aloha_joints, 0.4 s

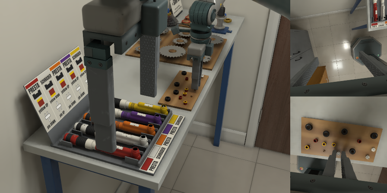R joints 102 50 -118 132 -97 71 -99, 447 -242 883, 0 0 -100, 1 -100 0, 15. L joints 15 121 8 111 128 -99 23, 360 499 1252, 0 0 -100, 0 -100 0, 128. Torso joints 695. Base. Camera 179 886 1542, 32 -79 -53, -92 -38 1
[0.257, 2.118, 0.147, 1.945, 2.231, -1.734, 0.399, 1.00, 1.778, 0.880, -2.060, 2.304, -1.697, 1.235, -1.735, 0.12, 0.695, 0.000, 0.000, 0.000]

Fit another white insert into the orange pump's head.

[0.257, 2.118, 0.147, 1.945, 2.231, -1.734, 0.399, 1.00, 1.777, 0.879, -2.060, 2.302, -1.697, 1.235, -1.736, 0.10, 0.695, 0.000, 0.000, 0.000]
